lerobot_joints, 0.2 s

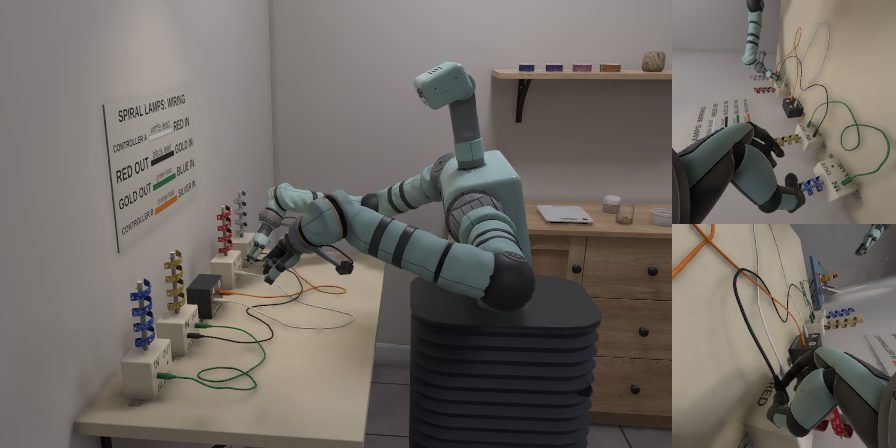R joints 57 42 -28 82 97 -75 -49, 639 -158 57, 48 0 -88, 0 100 0, 3, tips 14 27 90, 15 48 92, 6 37 55. L joints -17 87 44 114 125 -60 -56, 468 422 241, 66 20 -72, -29 96 0, 15, tips 14 -20 91, 14 -59 91, 5 -36 62. Torso joints 186. Base. Camera 217 1477 659, 11 -95 -28, -99 -11 0
{"right_j1.pos": 56.8, "right_j2.pos": 41.7, "right_j3.pos": -28.3, "right_j4.pos": 81.6, "right_j5.pos": 96.6, "right_j6.pos": -75.0, "right_j7.pos": -48.7, "right_grip.pos": 4, "right_thumb_x.pos": 14.4, "right_thumb_y.pos": 26.8, "right_thumb_z.pos": 90.1, "right_index_x.pos": 15.4, "right_index_y.pos": 47.5, "right_index_z.pos": 91.7, "right_middle_x.pos": 5.5, "right_middle_y.pos": 37.3, "right_middle_z.pos": 55.5, "left_j1.pos": -16.9, "left_j2.pos": 87.0, "left_j3.pos": 43.9, "left_j4.pos": 114.1, "left_j5.pos": 124.6, "left_j6.pos": -60.3, "left_j7.pos": -56.4, "left_grip.pos": 18, "left_thumb_x.pos": 13.9, "left_thumb_y.pos": -20.2, "left_thumb_z.pos": 90.7, "left_index_x.pos": 14.1, "left_index_y.pos": -58.7, "left_index_z.pos": 91.2, "left_middle_x.pos": 5.1, "left_middle_y.pos": -36.5, "left_middle_z.pos": 62.2, "t1.pos": 185.8, "forward.pos": 0.0, "left.pos": 0.0, "turn_left.pos": 0.0}

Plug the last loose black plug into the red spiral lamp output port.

{"right_j1.pos": 56.3, "right_j2.pos": 40.5, "right_j3.pos": -28.4, "right_j4.pos": 79.7, "right_j5.pos": 95.8, "right_j6.pos": -73.9, "right_j7.pos": -50.9, "right_grip.pos": 1, "right_thumb_x.pos": 14.5, "right_thumb_y.pos": 29.0, "right_thumb_z.pos": 89.2, "right_index_x.pos": 15.5, "right_index_y.pos": 45.2, "right_index_z.pos": 90.2, "right_middle_x.pos": 5.5, "right_middle_y.pos": 37.4, "right_middle_z.pos": 55.6, "left_j1.pos": -16.9, "left_j2.pos": 87.0, "left_j3.pos": 43.9, "left_j4.pos": 114.1, "left_j5.pos": 124.6, "left_j6.pos": -60.3, "left_j7.pos": -56.4, "left_grip.pos": 18, "left_thumb_x.pos": 14.4, "left_thumb_y.pos": -19.3, "left_thumb_z.pos": 90.5, "left_index_x.pos": 14.1, "left_index_y.pos": -58.7, "left_index_z.pos": 91.2, "left_middle_x.pos": 5.6, "left_middle_y.pos": -36.4, "left_middle_z.pos": 62.6, "t1.pos": 185.7, "forward.pos": 0.0, "left.pos": 0.0, "turn_left.pos": 0.0}
